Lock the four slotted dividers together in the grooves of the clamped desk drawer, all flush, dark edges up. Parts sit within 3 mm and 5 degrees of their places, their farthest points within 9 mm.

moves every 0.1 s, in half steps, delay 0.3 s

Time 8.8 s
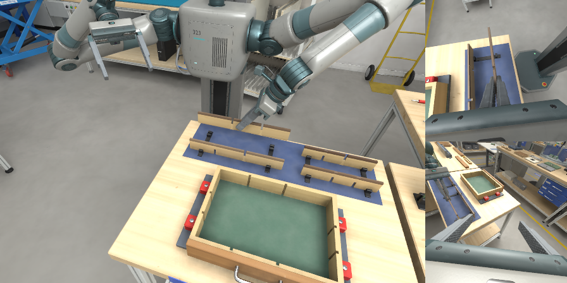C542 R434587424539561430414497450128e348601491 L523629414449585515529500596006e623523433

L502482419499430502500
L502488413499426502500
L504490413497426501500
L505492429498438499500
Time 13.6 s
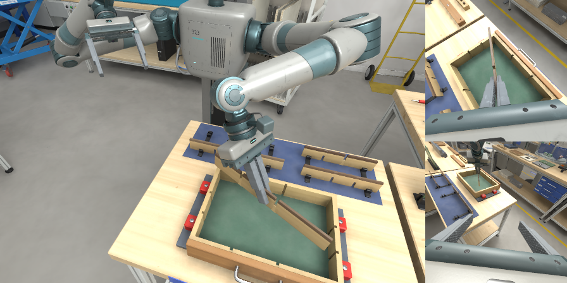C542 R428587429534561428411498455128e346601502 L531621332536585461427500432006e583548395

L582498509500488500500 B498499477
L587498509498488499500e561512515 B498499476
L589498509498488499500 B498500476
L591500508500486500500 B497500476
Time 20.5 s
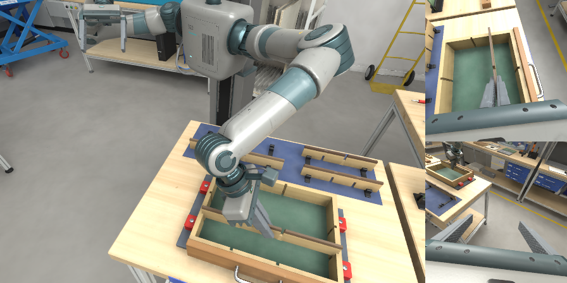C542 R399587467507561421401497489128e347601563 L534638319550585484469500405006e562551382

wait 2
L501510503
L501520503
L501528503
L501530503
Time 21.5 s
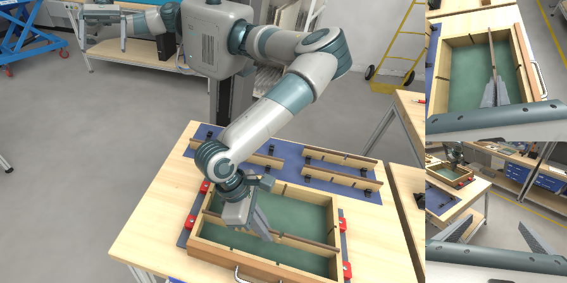C542 R399587467507561421401497489128e347601563 L534643319550585484469500405006e560553382

hold
hold
hold
hold
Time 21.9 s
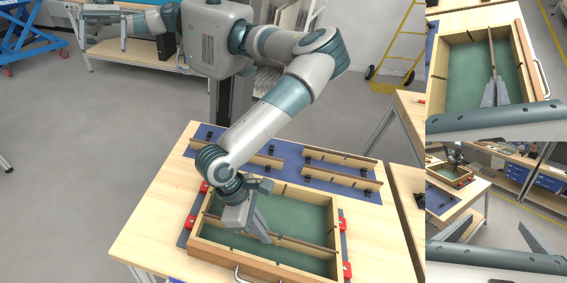C542 R399587468508561421401497489128e347601563 L534645319550585483469500405006e559552381

Le483492500
Le471478503
Le458464507
Le451460509
Le445460508
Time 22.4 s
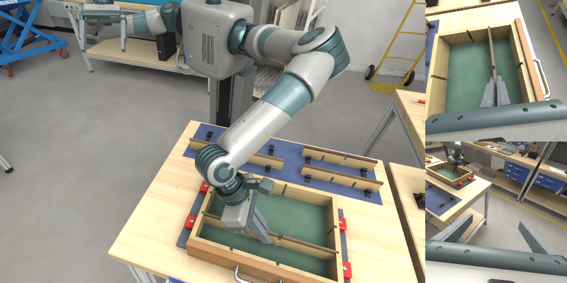C542 R399587467507561421401497489128e347601563 L534645319550585483469500405006e558551382

Le445464508
hold
hold
hold
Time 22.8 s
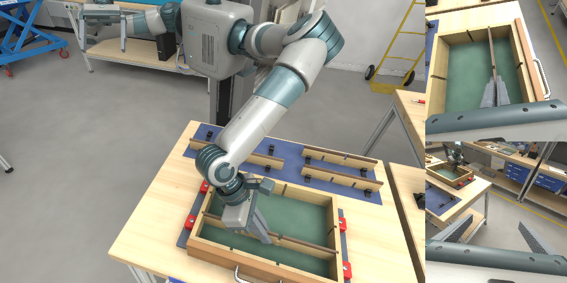C542 R399587468507561421401497489128e347602563 L534645319550585484469500405006e551544383

hold
hold
L504502501501500498537
L504500501
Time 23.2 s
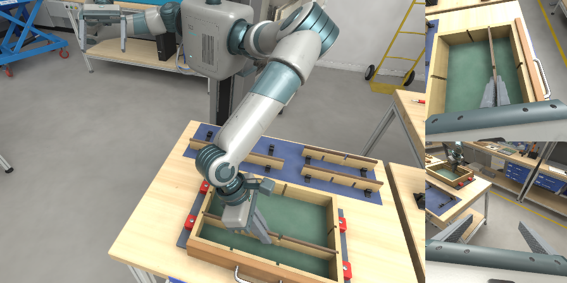C542 R399587467508561421401497489128e347602563 L534645319550585484469500405006e549542384

L502494501
hold
hold
L501494503
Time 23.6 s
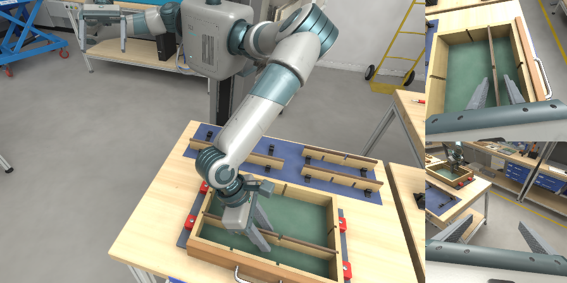C542 R399587467507561421401498489128e347601563 L534646319550585484469500405043e549542384

L499490502
L497480503
L493458506
L491440507
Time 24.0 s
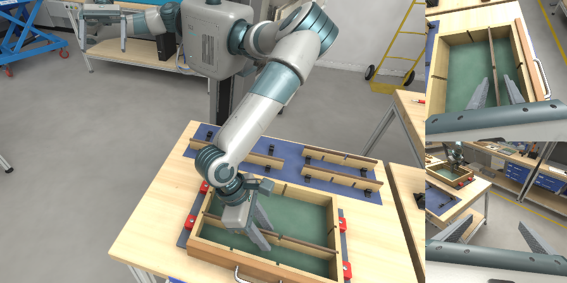C542 R399587467507561421401497489128e347601563 L534645319550585484469500405043e549542384

L492422510500506500500e512464518
L500414511500514500500e540468518
L518418514498530499500e574466525
L539428516499546497500e603466534
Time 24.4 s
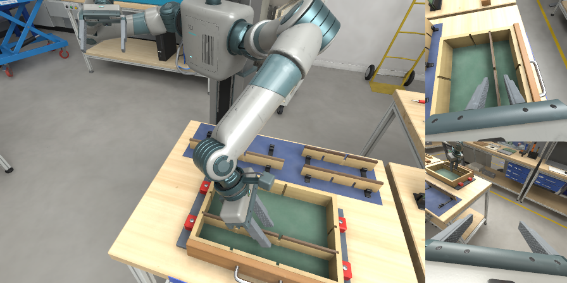C542 R399587467507561421401497489128e347601563 L533637319550585484469500405043e550538386

L560444517497564497500e630466547
L573456523497576497500e649472559
L576468526497580497500e663488567
L572476529499578497500
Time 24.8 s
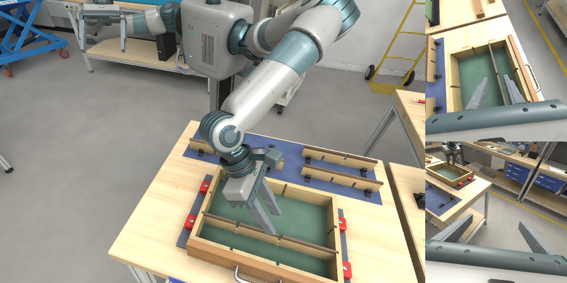C542 R399587467508561421401498489128e347601563 L537626321546584473450500414043e564532391

L565482530499574497500
L559486530499570497500e641522578
L555488530497568497500e614498586
L553488534496568499500e587462601
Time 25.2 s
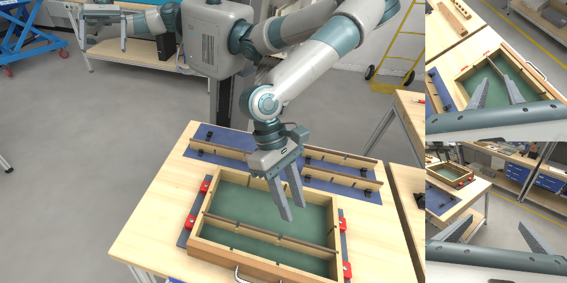C542 R400587467508561421401498489128e347602563 L549621325532583455418500442043e591531402

L557488542496572499500e569442614
L561490548496574499500e570446621
L565494552496576499500e570462622
L565498554498574499500
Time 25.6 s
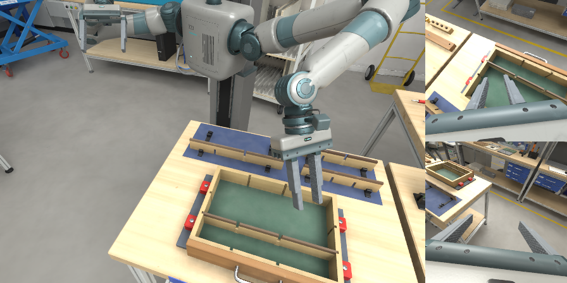C542 R400587467508561421401498489128e347602563 L557620329513582445403500477043e608529417

L559500552498570499500
L552500549498562499500e561514585
L546500546497558501500e573544576
L544502546497556501500e585576573
